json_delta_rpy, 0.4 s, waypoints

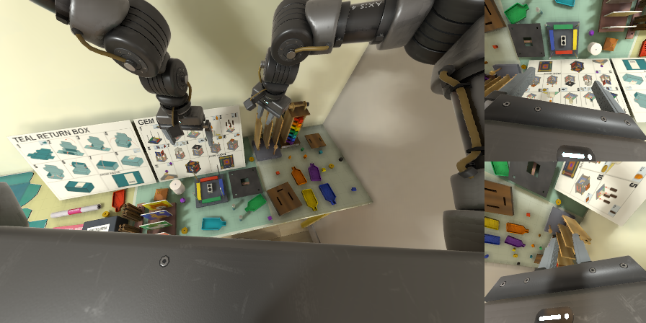R 562 -54 305, 23 6 -97, 57 80 18, 29. L 440 181 310, 0 0 -100, 0 100 0, 110. Base. Camera 119 4 710, 53 3 -85, 5 -100 0

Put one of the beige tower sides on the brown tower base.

{"right": {"position": {"x": 22.4, "y": 2.2, "z": -6.4}, "rotation": {"roll": 8.3, "pitch": 2.5, "yaw": -32.3}}, "left": {"position": {"x": 0.1, "y": -0.1, "z": -0.1}}}
